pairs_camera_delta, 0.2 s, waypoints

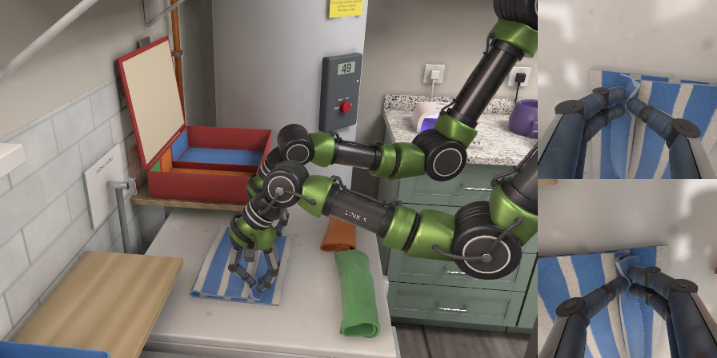R 0 129 1134, 6 91 41, 99 0 -14, 0, tips 0 -7 143, 12 8 145, -12 8 146. L -26 210 958, 5 91 42, -99 -1 14, 0, tips 0 8 142, 12 -10 145, -12 -9 145. Base. Camera 628, 1 -91 -42

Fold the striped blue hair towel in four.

R: position x=-1 y=+3 z=+2 rotation rx=-0.2 ry=-0.2 rz=+0.5 thumb thumb_x=+0 thumb_y=+10 thumb_z=-5 index index_x=+0 index_y=-9 index_z=-4 middle middle_x=+0 middle_y=-9 middle_z=-4 | L: position x=-1 y=+3 z=+2 rotation rx=-0.2 ry=-0.2 rz=+0.5 thumb thumb_x=+0 thumb_y=-9 thumb_z=-4 index index_x=+0 index_y=+7 index_z=-3 middle middle_x=+0 middle_y=+8 middle_z=-3 | base forward=+0 left=+1 turn_left=+0.0
